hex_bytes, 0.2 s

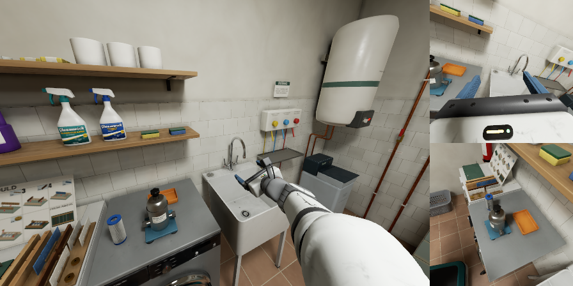R 133 291 497, -30 16 94, 84 -41 34, 96. Camera 721, 0 33 94, 100 0 0

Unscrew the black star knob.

8A06DF8C88FD8086E7666
